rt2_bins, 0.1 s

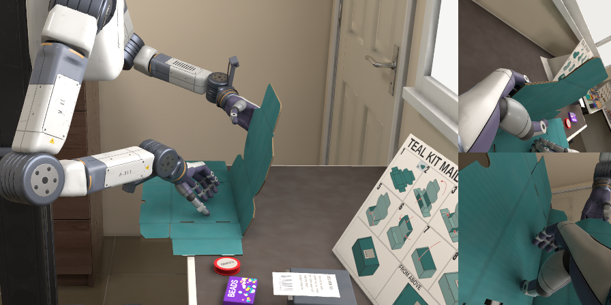R 326 -60 17, 60 0 -80, 8 99 7, 66, tips 12 5 124, 20 86 125, 4 87 125, -13 88 122, -27 90 109. L 437 110 162, -22 -97 -12, -94 18 28, 43, tips 15 -18 124, 21 -76 126, 3 -77 126, -12 -77 122, -28 -79 109. Base. Camera 240 -1583 720, 9 93 -35, 100 -8 3

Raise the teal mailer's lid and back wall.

0 128 128 128 128 128 128 79 128 128 128 128 128 128 128 128 128 128 128 128 128 128 128 116 128 127 131 110 126 145 128 128 128 128 128 128 128 128 128 128 128 128 128 128 128 128 128 128
